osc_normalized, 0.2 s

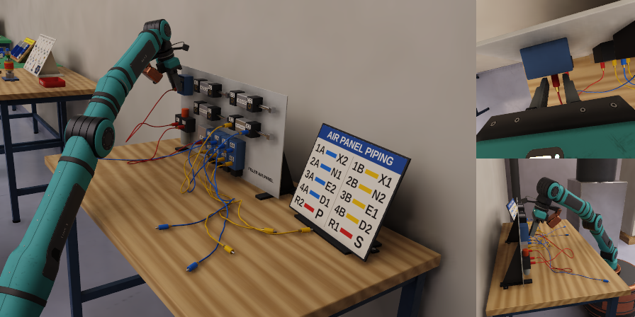R 689 735 273, 36 8 -93, 21 -98 0, 28. Base. Camera 193 -1059 617, 38 87 -32, 92 -38 5

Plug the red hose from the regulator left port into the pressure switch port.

[0.000, 0.000, 0.000, 0.000, 0.000, 0.000, 0.50, 0.000, 0.000, 0.000]
